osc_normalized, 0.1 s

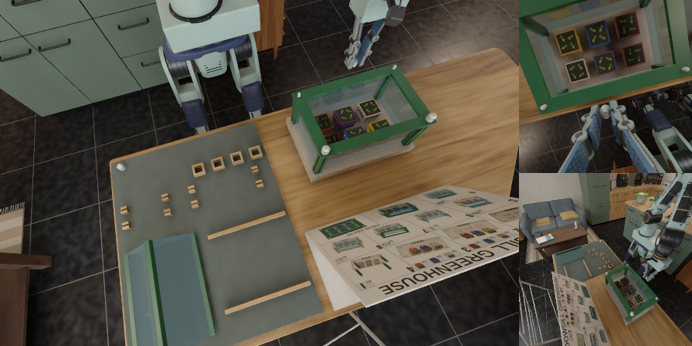R 341 340 197, 0 -1 -100, 0 -100 1, 17. Base. Camera 749 -22 673, -37 7 -93, 30 95 -4

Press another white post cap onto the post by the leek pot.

[0.030, 0.139, 0.013, 0.000, 0.000, 0.000, 0.87, 0.000, 0.000, 0.000]
